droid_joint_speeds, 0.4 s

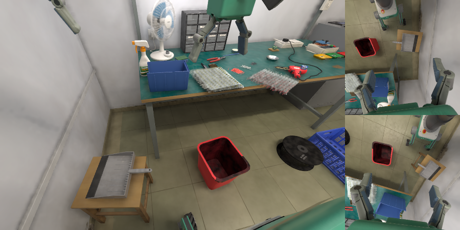R joints 151 40 54 111 -47 -85 54, 400 -249 1094, 0 0 -100, 0 100 0, 116. L joints 156 8 41 85 -22 -82 40, 461 110 1156, 0 0 -100, 0 100 0, 116. Torso joints 218. Base. Camera 119 -33 1226, 68 -23 -70, -33 -94 0

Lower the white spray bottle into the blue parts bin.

[0.01, 0.06, -0.02, 0.02, -0.02, -0.01, -0.03, 0.00, -0.01, -0.06, 0.02, -0.05, 0.01, -0.02, 0.02, 0.00, 0.000, 0.033, -0.114, 0.343]
